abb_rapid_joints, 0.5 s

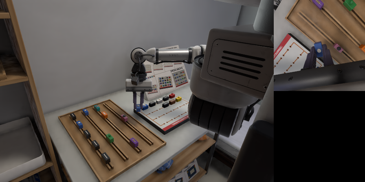R joints 75 96 -90 122 -74 88 -98, 602 -67 117, -16 12 -98, 58 82 1, 17. Torso joints 599. Base. Camera 96 345 522, 70 -56 -45, -61 -79 2
MoveAbsJ [74.5,95.6,-90.4,122.4,-73.9,87.8,-97.7], vmax, fine, tool0;
g_MoveTo 16.8;
Set_torso [598.9];
Set_base [0.0,0.0,0.0];

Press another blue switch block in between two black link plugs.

MoveAbsJ [82.4,96.1,-90.5,118.5,-73.2,85.8,-87.5], vmax, fine, tool0;
g_MoveTo 0.0;
Set_base [-0.1,-0.2,0.0];
